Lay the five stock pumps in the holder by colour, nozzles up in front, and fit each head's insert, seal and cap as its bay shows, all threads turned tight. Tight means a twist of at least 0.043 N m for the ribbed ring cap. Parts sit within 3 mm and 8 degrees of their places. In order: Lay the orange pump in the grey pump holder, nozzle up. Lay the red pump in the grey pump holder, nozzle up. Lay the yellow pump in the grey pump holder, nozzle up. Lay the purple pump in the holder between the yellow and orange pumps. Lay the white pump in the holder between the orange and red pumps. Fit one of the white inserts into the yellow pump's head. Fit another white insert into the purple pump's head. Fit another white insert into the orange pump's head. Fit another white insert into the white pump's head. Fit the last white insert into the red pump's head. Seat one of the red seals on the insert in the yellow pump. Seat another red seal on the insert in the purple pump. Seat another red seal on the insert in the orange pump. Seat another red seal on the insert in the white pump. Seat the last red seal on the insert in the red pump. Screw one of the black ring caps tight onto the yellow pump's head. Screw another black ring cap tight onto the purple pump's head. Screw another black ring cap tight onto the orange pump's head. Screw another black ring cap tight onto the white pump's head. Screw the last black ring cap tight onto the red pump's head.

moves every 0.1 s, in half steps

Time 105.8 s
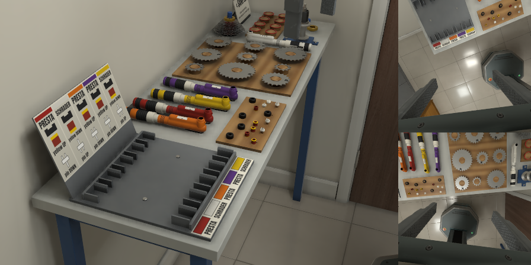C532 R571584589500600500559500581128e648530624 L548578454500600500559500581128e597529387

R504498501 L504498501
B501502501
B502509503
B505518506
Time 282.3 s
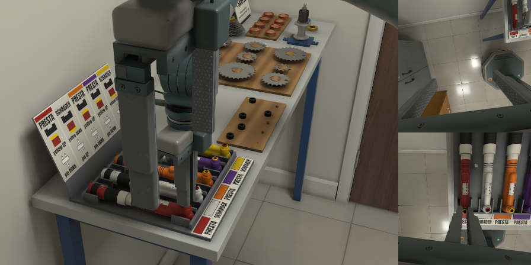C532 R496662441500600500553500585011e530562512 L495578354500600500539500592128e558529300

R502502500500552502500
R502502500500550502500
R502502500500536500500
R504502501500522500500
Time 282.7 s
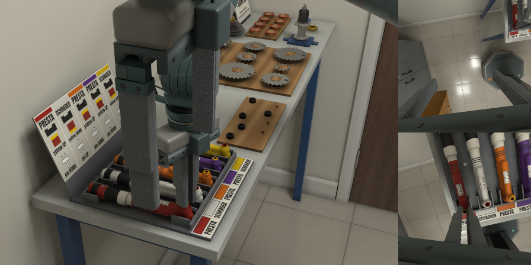C532 R496662441500600500572500569011e531559510 L495578354500600500539500592128e558529300

hold
hold
hold
hold
R504504501500514500500
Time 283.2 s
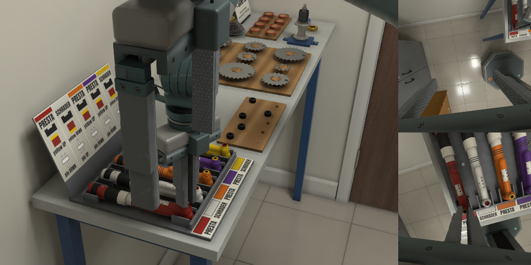C532 R496662441500600500574500567011e531559510 L495578354500600500539500592128e558529300

R504506501500530500500
R504508501500544500500
R502510500500550500500
R502510500500552500500
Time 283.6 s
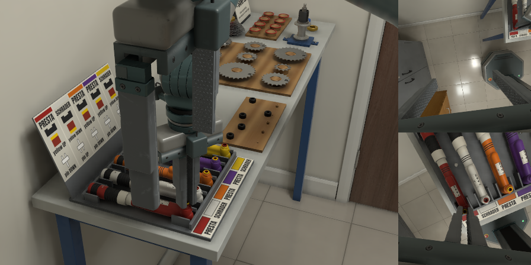C532 R496663441500600500586500552011e531559509 L495578354500600500539500592128e558529300

R502512500500542500500
R504512501500490500500e497512495
R504514503500430500500e495524505
R504514503500382500500e492540513
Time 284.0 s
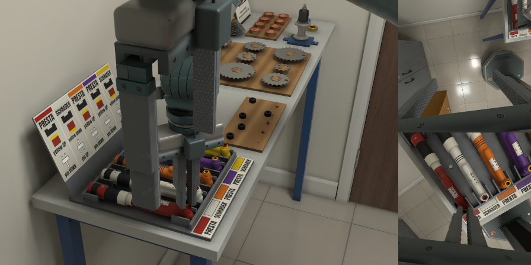C532 R496663440499600500587501549011e531558509 L496578354500600500539500592128e558529300

R504516503500356498500e491548517
R504516503500348498500e491550517
R504518503500352498500e492548513
R502514502500390500500e494534509
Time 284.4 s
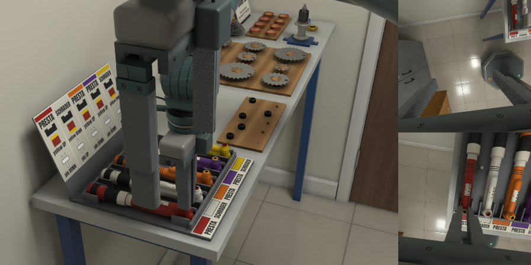C532 R496664441500600500529500596011e530564512 L495578354500600500539500592128e558529300

R502514500500434500500
hold
hold
hold
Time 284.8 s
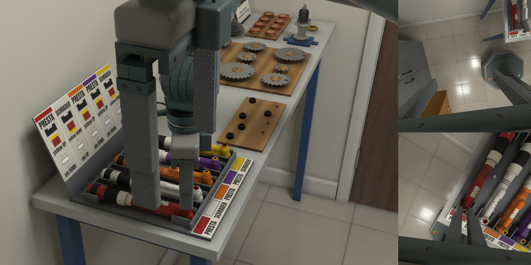C532 R496664441500600500502500600011e530565512 L496578354500600500539500592128e558529300

hold
R502506500
R502500500
R502498500
R502498500500498500510
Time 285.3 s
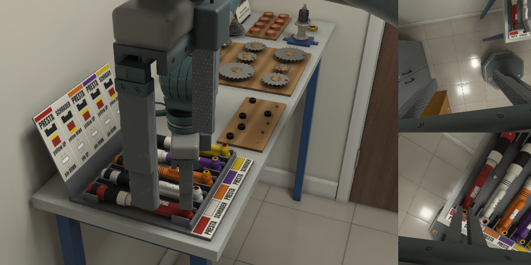C532 R496664441500600500501500600011e530565512 L495578354500600500539500592128e558529300

R502498500500498502507
R504496503
R504484503
R505472505
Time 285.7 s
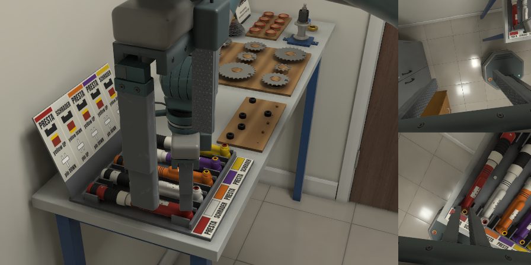C532 R496663441500600500500500600018e530565513 L495578354500600500539500592128e558529300

R508470514
R512474525500498500510
R514482535500496500500
R516488544
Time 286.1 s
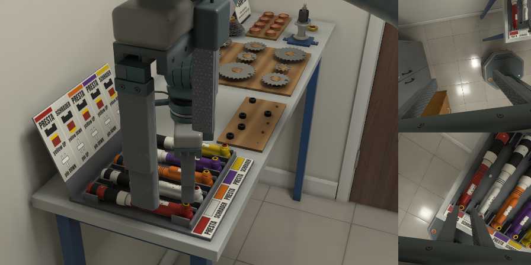C532 R497659443499600500500500600028e531562516 L495578354500600500539500592128e558529300

R523492563500494498500
R531494583500492498500e522490575
R538496609500488500500e532488598
R545498627500488500500e544484614
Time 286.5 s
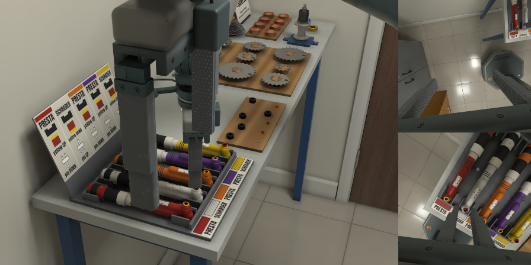C532 R501658455500600500496500600028e534560527 L495578354500600500539500592128e558529300

R548498635500486500500e552486622
R551498638500486500500e559490621
R551498640500486498500e566494622
R551498640500486498500e573496620
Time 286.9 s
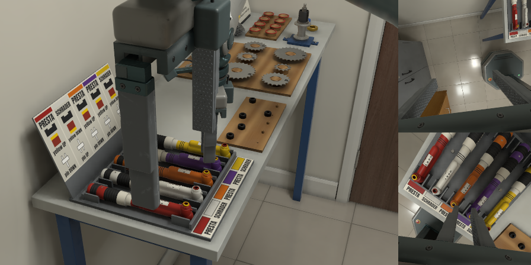C532 R508658477499600500488500599028e543558547 L495578354500600500539500592128e558529300

R551498642500486498500e580500617
R551500640500486500500e585498610
R550502636500486500500e588504604
R547504629502488500500
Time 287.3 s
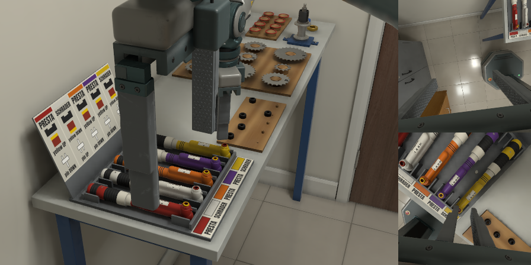C532 R515658498499600499480501598028e557557566 L495578354500600500539500592128e558529300

R543514616502488498500
R536526600502490498500
R527542570
R516550544500496500500
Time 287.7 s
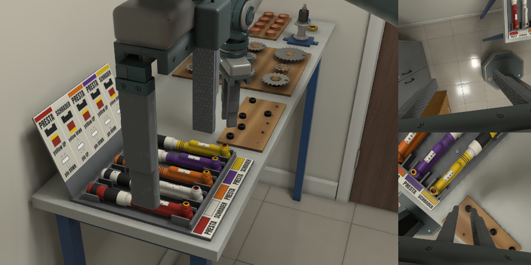C532 R521662515500600500475500597028e568561577 L495578354500600500539500592128e558529300

R508540520
hold
hold
hold
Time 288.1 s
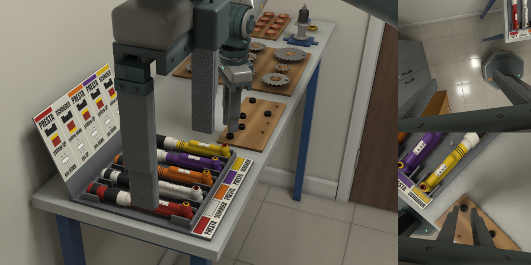C532 R522667517500600500474500597028e569564579 L495578354500600500539500592128e558529300

hold
R504510501500484500500e493502495
R504522499500468500500
R504528499500460500500
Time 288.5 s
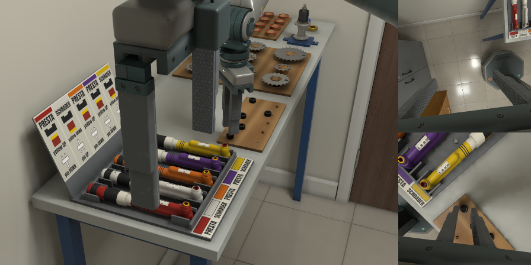C532 R522669517500600500465500594028e569565579 L495578354500600500539500592128e558529300

R504528501500462500500
R502522500500474500500
R502516500
R502510500
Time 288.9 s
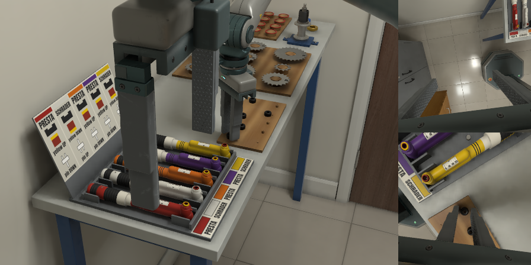C532 R522673517500600500452500588028e567567579 L495578354500600500539500592128e558529300

hold
hold
hold
R504498501500500502494
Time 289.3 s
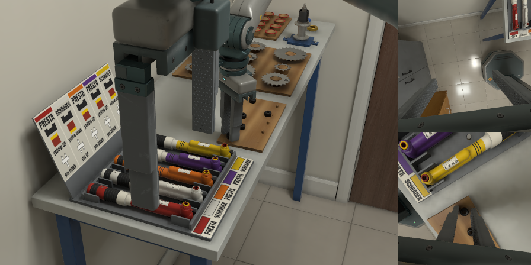C532 R522673517500600500452500588026e567568579 L495578354500600500539500592128e558529300

hold
R502498500500500500494
hold
R502498502500500500494
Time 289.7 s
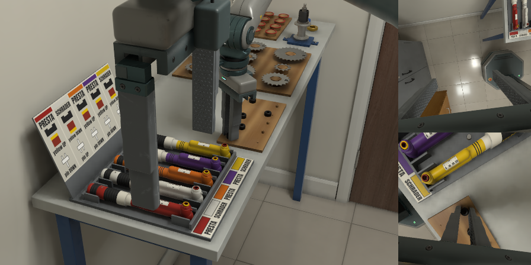C532 R522673517500600500452500588019e567568579 L495578354500600500539500592128e558529300

hold
R504492501
R502482500
R502464500
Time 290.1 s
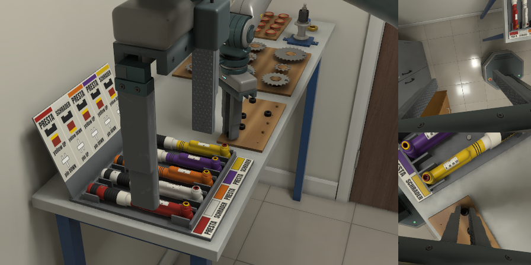C532 R522672517500600500452500588019e568567579 L495578354500600500539500592128e558529300

R502444500
R500422490e509448494
R497404473
R492404446500498500500
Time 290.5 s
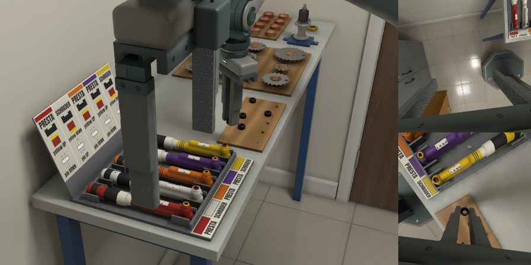C532 R521660515499600500452500588019e569560578 L495578354500600500539500592128e558529300

R487422416500496500500
R482450399
R482480393500496500500e429480424
R483502407
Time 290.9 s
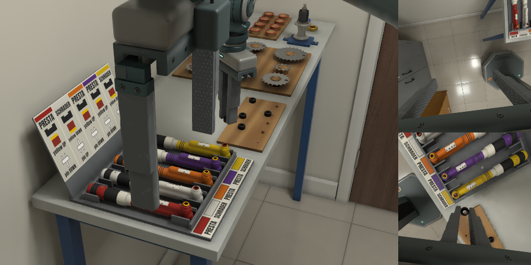C532 R518652500500600500450500587019e561554569 L495578354500600500539500592128e558529300

R488518433500498500500
R494522458
R500518480
hold
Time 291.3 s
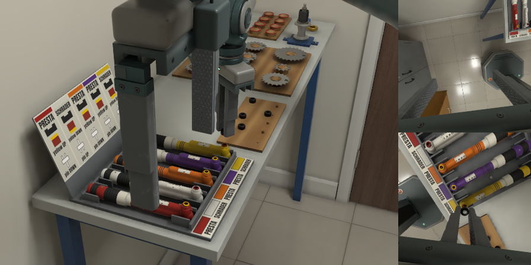C532 R517655493500600500450500586019e555555562 L495578354500600500539500592128e558529300

hold
hold
hold
R502516500
R504532503
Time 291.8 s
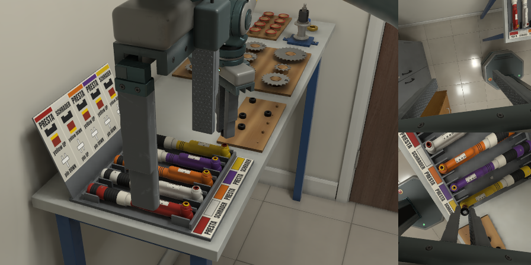C532 R517656493500600500450500586019e554556562 L495578354500600500539500592128e558529300

R504538503
R504534503
hold
R502510500
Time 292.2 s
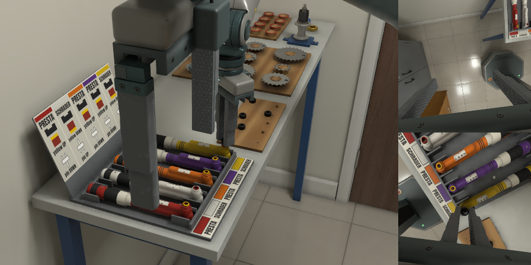C532 R517662493500600500450500586019e553559562 L495578354500600500539500592128e558529300

hold
hold
hold
R502502500500484500500
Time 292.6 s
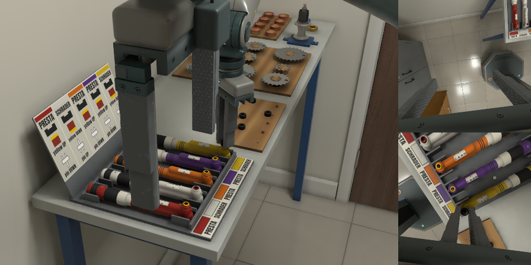C532 R517662493500600500449500586019e553560562 L495578354500600500539500592128e558529300

R502504500500468500500
R504504501500454500500e498506500
R504504501500448500500
R504502503500448500500
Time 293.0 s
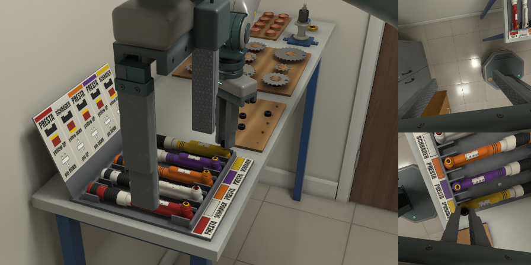C532 R517663493500600500431500572019e553561562 L495578354500600500539500592128e558529300

R502504500500450500500
R502502500500464500500
hold
hold
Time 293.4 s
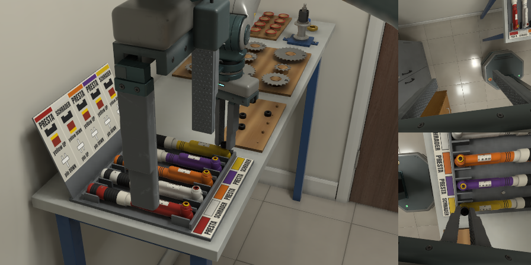C532 R517664493500600500418500558019e552562562 L495578354500600500539500592128e558529300

hold
hold
hold
R502500502500528502500
R502502502500560502500e500496500
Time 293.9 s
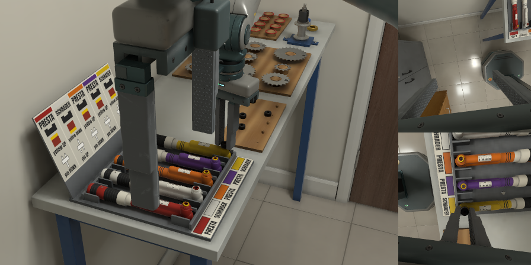C532 R517664493500600500419500559019e552562562 L495578354500600500539500592128e558529300

R504502503500598502500
R502500500500622500500e497488493
R502500500500636500500
R502500500498644500500e498486491
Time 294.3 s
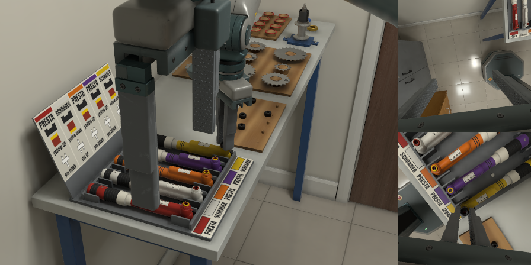C532 R517664493500600500466500594019e552560561 L495578354500600500539500592128e558529300

R504500501500646500500
R504500501498648500500
R504500501500648500500e498486491
R504500501500648500500
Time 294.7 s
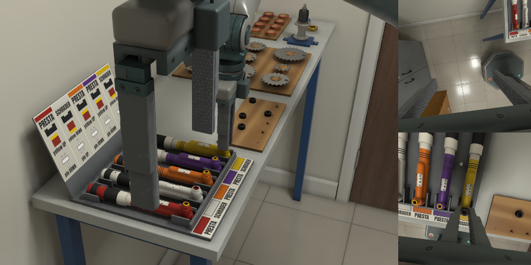C532 R517664493500600500543500590019e552558560 L495578354500600500539500592128e558529300

R504500501500648500500e496482487
R504500501500648500500
R504500503500648500500e496484487
R504500503500648500500
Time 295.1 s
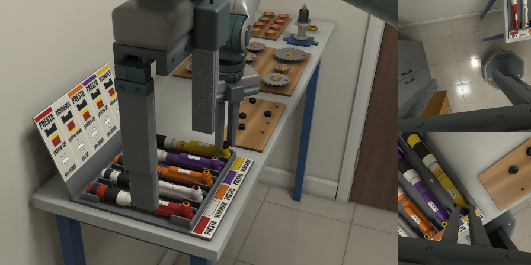C532 R517664492500600500595500531019e552555559 L495578354500600500539500592128e558529300

R502500502500648500500e496482487
R504500503500648500500
R504500503500648500500e497480485
R504500503500648500500
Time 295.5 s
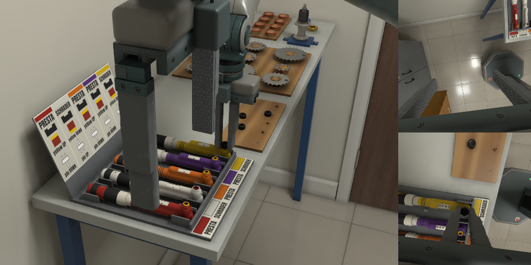C532 R517664492500600500588500453019e552552557 L495578354500600500539500592128e558529300

R504500503500648500500e497478483
R504500503500650500500
R504500503500650500500e496474477
R504500503500648500500
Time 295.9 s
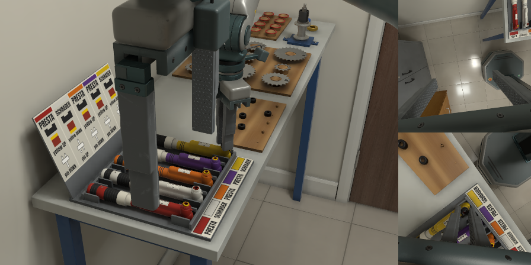C532 R517664493500600500527500404019e552549555 L495578354500600500539500592128e558529300

R504500503500648500500
R504500501500648500500e495474473
R504500501500648500500
R504500501500648500500e494468466
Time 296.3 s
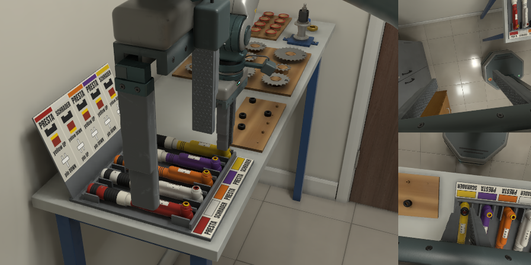C532 R517664493500600500449500414019e551544551 L495578354500600500539500592128e558529300

R502500500500648500500
R502500500500640500500
R502500500500604500500
R502500500500560500510
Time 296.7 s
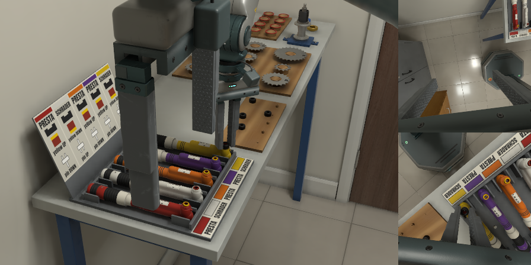C532 R517664493500600500406500465019e551540546 L495578354500600500539500592128e558529300

R502500502500526500506
hold
hold
hold
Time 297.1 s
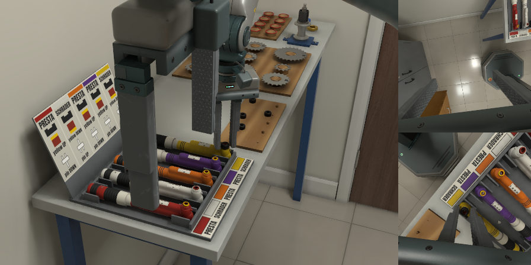C532 R517664493500600500402500482025e551539546 L495578354500600500539500592128e558529300

hold
R502498498500452500500e500532531
R502498498500406500500
R504500501500368500500
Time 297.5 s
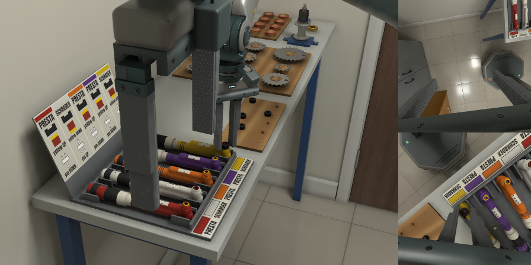C532 R517664492500600500410500456025e551542549 L495578354500600500539500592128e558529300

R502498502500354500500
R504498503500350500500e501534527
R502498500500348502500
R502498500500346502500
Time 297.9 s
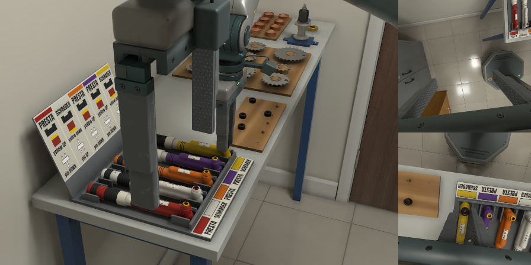C532 R517664493500600500471500404025e551548554 L495578354500600500539500592128e558529300

R504500501500346500500e501528518
R504500501500346500500
R502498502500346500500e500522512
R502498500500346500500
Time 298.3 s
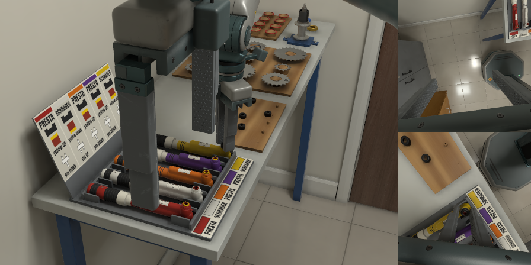C532 R517664493500600500552500414025e552552557 L495578354500600500539500592128e558529300

R502498500500346500500
R502498500500346500500e500522512
R504498501500346500500
R504500503500346500500e500516508
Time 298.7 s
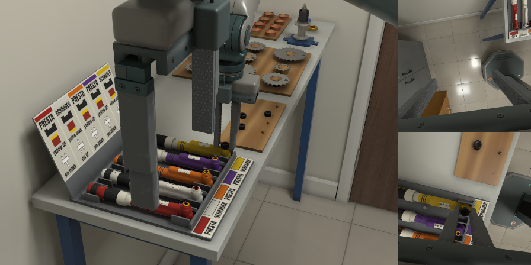C532 R517664493500600500598500481025e552555559 L495578354500600500539500592128e558529300

R504500503500346500500
R502498502500346500500
R502498500500346500500e500518508
R502498500500346500500
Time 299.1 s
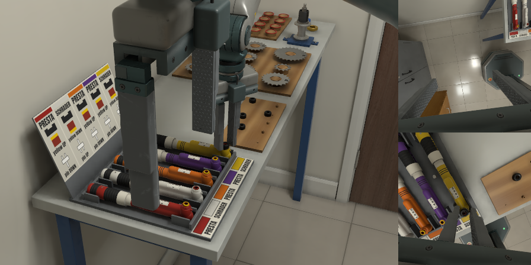C532 R517664493500600500580500560025e552558560 L495578354500600500539500592128e558529300

R502498500500354500500
R502498500500392500500
hold
R502500500500474500500
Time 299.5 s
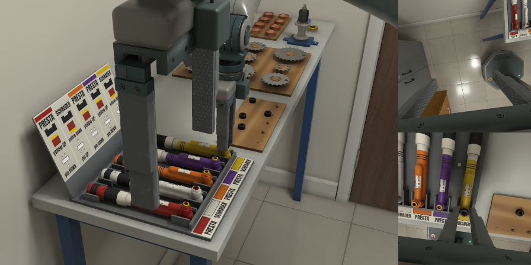C532 R517664493500600500536500593025e552561561 L495578354500600500539500592128e558529300

hold
hold
R504498501500500500494
hold
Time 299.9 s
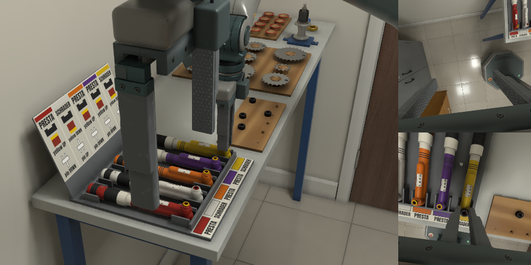C532 R517664493500600500534500594019e552561561 L495578354500600500539500592128e558529300

R504498503500500500494
hold
R504498501500508500494e498496498
R502498500500546500500e497490493
R502498500500592500500
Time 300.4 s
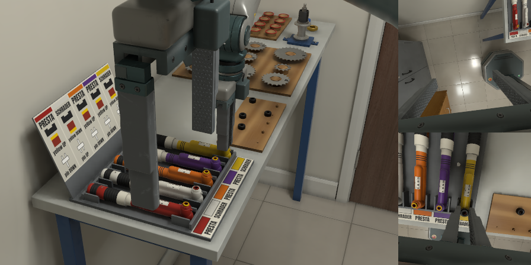C532 R517664493500600500544500590019e552560561 L495578354500600500539500592128e558529300

R502498498500628500500
R502498498500644500500e496486489
R502498498500650500500
R502498500500652500500
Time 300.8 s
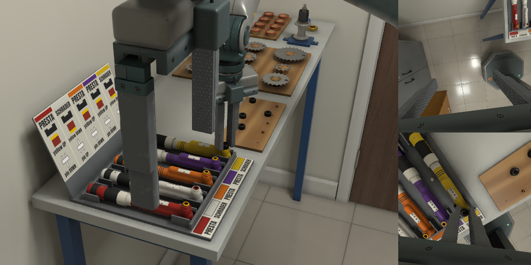C532 R517664492500600500594500534019e552558560 L495578354500600500539500592128e558529300

R502498500500654502500e498482489
R502498500500654502500
R502498500500654502500e498480487
R502498500500654500500
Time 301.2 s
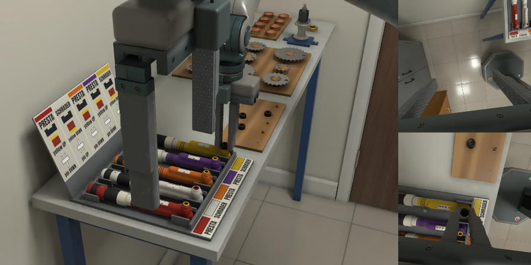C532 R517664492500600500588500453019e552555558 L495578354500600500539500592128e558529300

R502498500500654500500e497476483
R502498500500654500500
R502498500500654500500
R502498500500654500500e497478483
